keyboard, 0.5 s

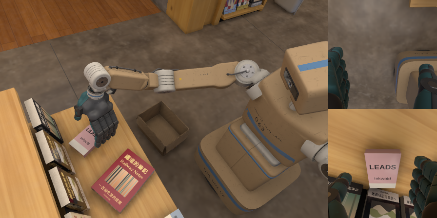R -198 873 491, -16 96 -22, 81 0 -59, 135, tips 0 -83 181, 43 78 184, 14 78 184, -14 78 184, -43 78 184. L 526 948 29, 9 99 5, -52 1 85, 156, tips 0 97 180, 43 -93 183, 14 -93 183, -14 -93 183, -43 -93 183. Camera 1473, 10 82 57, 99 -12 0

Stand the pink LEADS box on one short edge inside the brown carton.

R> a7 f11 s3 q1 l5 x23 thumb 0 8 1 index 0 -7 0 middle 0 -7 0 ring 0 -7 0 little 0 -7 0
